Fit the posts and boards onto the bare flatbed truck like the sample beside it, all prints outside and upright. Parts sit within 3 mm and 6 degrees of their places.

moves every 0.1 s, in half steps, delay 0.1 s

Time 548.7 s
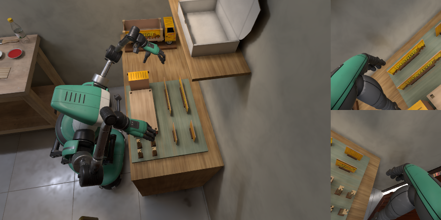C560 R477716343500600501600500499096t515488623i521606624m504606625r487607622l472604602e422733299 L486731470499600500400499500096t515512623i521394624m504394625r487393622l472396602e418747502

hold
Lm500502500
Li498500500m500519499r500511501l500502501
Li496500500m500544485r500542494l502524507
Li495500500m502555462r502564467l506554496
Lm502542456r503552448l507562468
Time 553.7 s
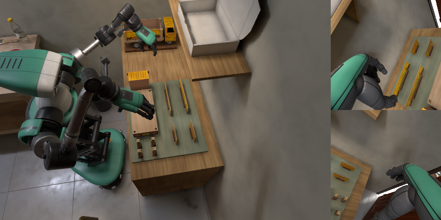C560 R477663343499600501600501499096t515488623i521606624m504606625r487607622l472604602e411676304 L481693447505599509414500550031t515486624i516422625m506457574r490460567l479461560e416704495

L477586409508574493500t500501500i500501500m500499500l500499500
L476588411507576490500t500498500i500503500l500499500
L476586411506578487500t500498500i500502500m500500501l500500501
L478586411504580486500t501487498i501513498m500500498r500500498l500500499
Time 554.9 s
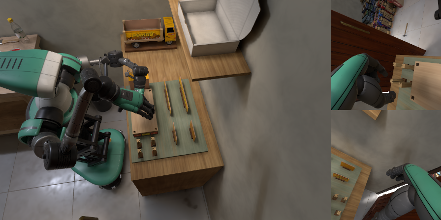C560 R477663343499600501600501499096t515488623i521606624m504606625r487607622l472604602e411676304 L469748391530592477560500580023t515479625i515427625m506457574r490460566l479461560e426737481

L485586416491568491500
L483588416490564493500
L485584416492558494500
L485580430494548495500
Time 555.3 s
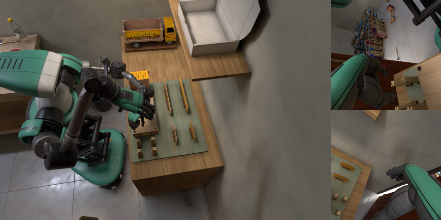C560 R477663343499600501600501499096t515488623i521606624m504606625r487607622l472604602e411677304 L465766372519589458591501542023t515479625i515427625m506457574r490460566l479461560e430745464

L490576449493538497500
L493564471495528498500
L497548488496516498500
L499528497
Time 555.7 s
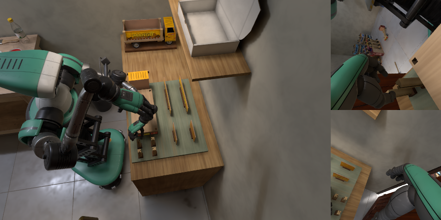C560 R477663343499600501600501499096t515488623i521606624m504606625r487607622l472604602e411677304 L463781362508586451598500517023t515479625i515427625m506457574r490460566l479461560e431749449

L501512503500502500500
hold
L500498500
hold
hold
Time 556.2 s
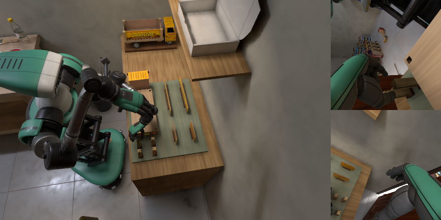C560 R477663343499600501600501499096t515488623i521606624m504606625r487607622l472604602e411677304 L463784362507586450599500516023t515479625i515427625m506457574r490460566l479461560e430750448

Le504490506
Le510476513
L500498500e512464516
Le512458516
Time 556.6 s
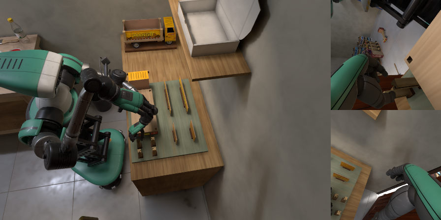C560 R477663343499600501600501499096t515488623i521606624m504606625r487607622l472604602e411677304 L463784362508586450599500516023t515479625i515427625m506457574r490460566l479461560e431748449

Le511456514
Le510458511
Le509458509
hold
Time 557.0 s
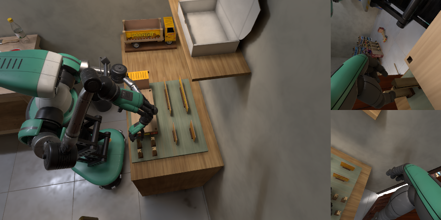C560 R477663343499600501600501499096t515488623i521606624m504606625r487607622l472604602e411676304 L463784362508586450599500516023t515479625i515427625m506457574r490460566l479461560e434739452

hold
hold
L503508503501502498500t500495500i500503500
L505518504t500493500i500505500
L503528503
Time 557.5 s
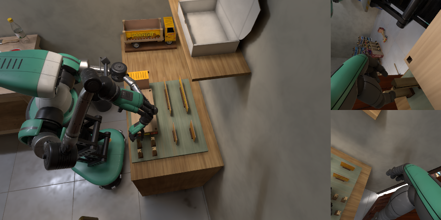C560 R477663343499600501600501499096t515488623i521606624m504606625r487607622l472604602e411676304 L463784362508586450599500516022t515479625i515427625m506457574r490460566l479461560e435736452

L502532501t500495500i500505500e499508493
L500528500t500495500i500505500
L500518500i500505500
L497512501t500496500i500505500
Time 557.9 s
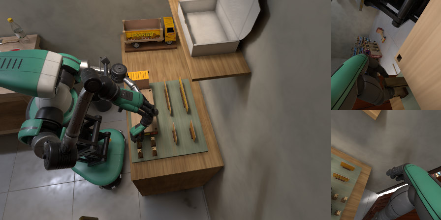C560 R477663343499600501600501499096t515488623i521606624m504606625r487607622l472604602e411676304 L464790363508586450599500515011t515471625i515433626m506457574r490460566l479461560e434738451

Lt500495500i500505500
Lt500499500i500501500
L500500500t501495498i501505498r500500499
Lt501491497i501510497m500500497r500500497l501499498
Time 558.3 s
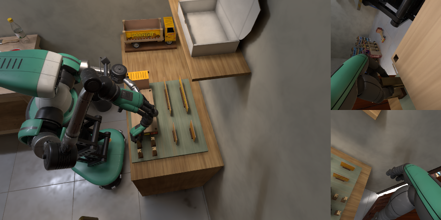C560 R477663343499600501600501499096t515488623i521606624m504606625r487607622l472604602e411676304 L464792363508586450599500515007t515469625i515436626m506457574r490460566l479461560e434739451

Lt501488496i501512496
Li501511497m500500497r500500497l501499497
Lm500500497r500500497
Lm500500497r500500497l500500498
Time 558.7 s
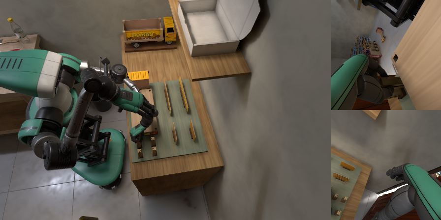C560 R477663343499600501600501499096t515488623i521606624m504606625r487607622l472604602e411676304 L464792363508587450599500515006t515468624i515438625m506456571r490460563l479460557e434739451

Lm500500497r500500497l500500498
L500496500
L500478500m500500497r500500497l500499498
L500456500
L500426500m500500497r500499498l500499498
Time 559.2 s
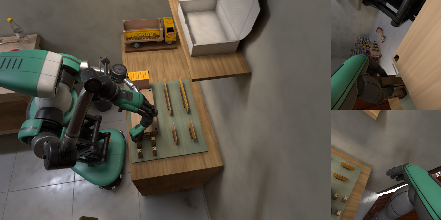C560 R477663343499600501600501499096t515488623i521606624m504606625r487607622l472604602e411676304 L464790363508587450599500515006t515467624i515437625m506456567r491460559l479460554e434738451

L500402504e507456514
L496390524m500499497r499499499l500499498e506448531
L490394548e500452553
L482418580e492468576
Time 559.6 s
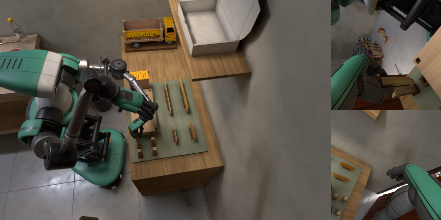C560 R477663343499600501600501499096t515488623i521606624m504606625r487607622l472604602e411676304 L464772365508587451599499515006t515467624i515437625m506456564r490459557l478459552e435730455

L478442602r500499499e480482594
L476466616e468492602
L474484622e459498602
L471496623e452502597
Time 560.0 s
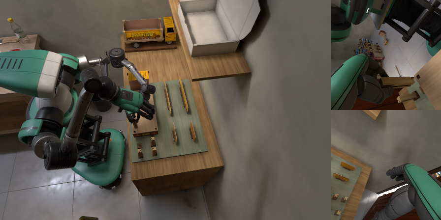C560 R477663343499600501600501499096t515488623i521606624m504606625r487607622l472604602e411676304 L460758384509586450599499516006t515467624i515437625m506455563r490458556l478458551e431725474

L472502621e443506593
L474502622e438502584
L473504624e434498578
L473504624e431500570
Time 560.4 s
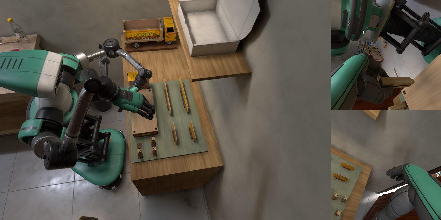C560 R477663343499600501600501499096t515488623i521606624m504606625r487607622l472604602e411676304 L454757410509586450599499516006t515467624i515437625m506455563r490458556l478458551e419725494

L473504624502502501500e428498564
L474502622e424494558
L476504618e428492549
L478514602
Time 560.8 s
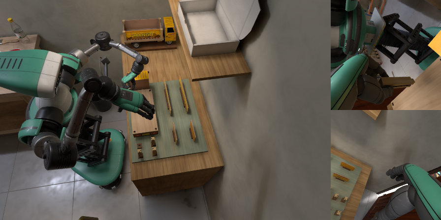C560 R477663343499600501600501499096t515488623i521606624m504606625r487607622l472604602e411676304 L449758435509586450599499515006t515467624i515437625m506455563r490458556l478458551e404724508

L482528580
L490534546
L497534521
L499526506
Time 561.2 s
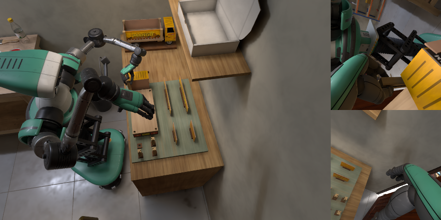C560 R477663343499600501600501499096t515488623i521606624m504606625r487607622l472604602e411677304 L445762452508586450599499515006t515467624i515437625m506455563r490458556l478458551e393724514

L499518502
L500510500
L500508500
hold
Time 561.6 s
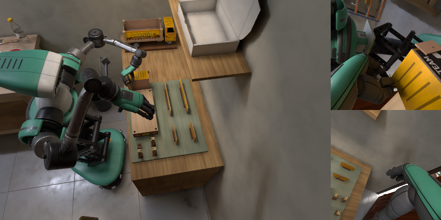C560 R477663343499600501600501499096t515488623i521606624m504606625r487607622l472604602e411677304 L445766453508586450599500515006t515467624i515437625m506455563r490458556l478458551e393725514

hold
hold
L500502500501502503500
L503506499500506504500
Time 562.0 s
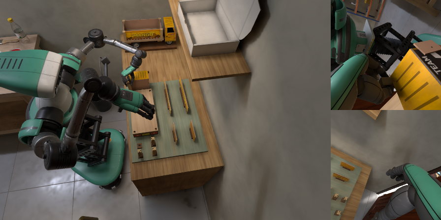C560 R477663343499600501600501499096t515488623i521606624m504606625r487607622l472604602e411677304 L445767453508586450599500515006t515467624i515437625m506455563r490458556l478458551e393726514

L503508499499506506500
L501508498t500490497i502512496r500499500
L500506500
L500506500
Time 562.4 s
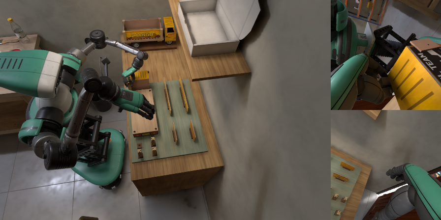C560 R477663343499600501600501499096t515488623i521606624m504606625r487607622l472604602e411677304 L445769453503586450599503512006t515467624i515438625m506455563r490458556l478458551e395727513

L500508500
L500510500
L500512500
L500512500
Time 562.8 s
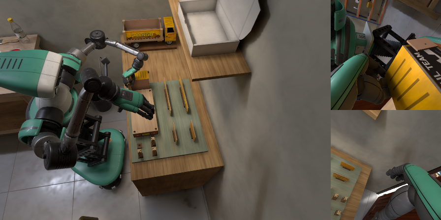C560 R477663343499600501600501499096t515488623i521606624m504606625r487607622l472604602e411677304 L445771453503586450599503512007t514468624i515438625m506455563r490457556l478458551e395727513

L498508499
L498504499
hold
hold
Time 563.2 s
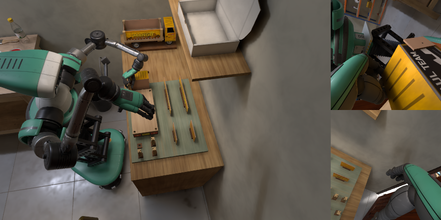C560 R477663343499600501600501499096t515488623i521606624m504606625r487607622l472604602e411677304 L445773453503586450599503512006t514468624i515438625m506455563r490457556l478458551e395728513

hold
hold
L500498500t501491497i501509497
L500496500t501496499i501504499
Lt500501500i500499500
